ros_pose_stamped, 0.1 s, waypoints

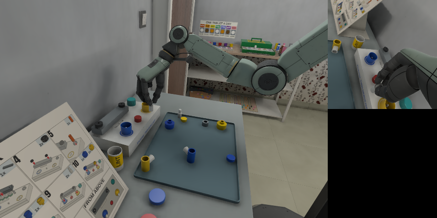R 712 -114 942, 0 1 -100, 83 56 0, 4, tips 19 43 149, 31 65 150, 9 67 150, -14 50 70. Base. Camera 581 572 1291, 10 -87 -49, -99 -13 4
pose: {position: {x: 0.7119, y: -0.1139, z: 0.9417}, orientation: {x: -0.468, y: -0.884, z: -0.003, w: 0.002}}
gripper: {position: 0.0038}
thumb: {thumb_x: 0.0195, thumb_y: 0.0431, thumb_z: 0.1490}
index: {index_x: 0.0310, index_y: 0.0649, index_z: 0.1502}
middle: {middle_x: 0.0086, middle_y: 0.0671, middle_z: 0.1501}
ring: {ring_x: -0.0135, ring_y: 0.0498, ring_z: 0.0696}
base: {forward: 0.0000, left: 0.0000, turn_left: 0.000}

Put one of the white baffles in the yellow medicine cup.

pose: {position: {x: 0.7240, y: -0.1377, z: 0.9510}, orientation: {x: -0.467, y: -0.884, z: -0.001, w: -0.001}}
gripper: {position: 0.0001}
thumb: {thumb_x: 0.0204, thumb_y: 0.0502, thumb_z: 0.1463}
index: {index_x: 0.0300, index_y: 0.0611, index_z: 0.1489}
middle: {middle_x: 0.0083, middle_y: 0.0634, middle_z: 0.1482}
ring: {ring_x: -0.0135, ring_y: 0.0498, ring_z: 0.0695}
base: {forward: -0.0002, left: 0.0000, turn_left: 0.000}
